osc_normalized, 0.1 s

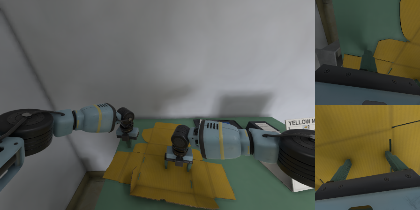R 516 -52 15, 1 0 -100, -2 -100 0, 95. L 609 221 29, -1 1 -100, -1 -100 -1, 0. Base. Camera 190 10 530, 88 10 -46, 11 -99 0

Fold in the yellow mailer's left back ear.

[0.000, 0.000, 0.000, 0.000, 0.000, 0.000, -0.75, -0.001, -0.001, -0.043, 0.000, 0.000, 0.000, 1.00, 0.000, 0.000, 0.000]
